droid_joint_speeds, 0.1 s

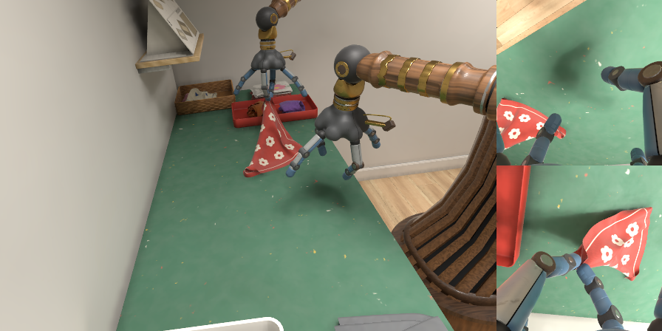R joints 50 84 -112 85 90 -61 -31, 745 -328 178, 6 13 -99, 41 90 14, 0, tips 0 -10 179, 141 0 160, -1 9 176, -140 0 160. L joints 54 59 -99 107 60 -81 -16, 625 160 149, 6 -16 -98, -33 93 -17, 90, tips 0 55 179, 139 0 161, 0 -55 179, -140 0 160. Torso joints 483. Base. Camera 867 926 644, 0 -85 -52, -99 7 -10

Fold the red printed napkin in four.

[-0.04, 0.00, 0.03, -0.20, 0.10, -0.03, -0.18, 1.00, 0.000, 0.000, 0.000, 0.000, 0.000, 0.000, 0.000, 0.000, 0.000, 0.000, 0.000, 0.000, 0.00, 0.02, 0.02, 0.02, 0.02, -0.02, 0.01, 0.54, 0.000, 0.000, 0.000, 0.000, 0.000, 0.000, 0.000, 0.000, 0.000, 0.000, 0.000, 0.000, -0.019, 0.000, 0.000, 0.00]
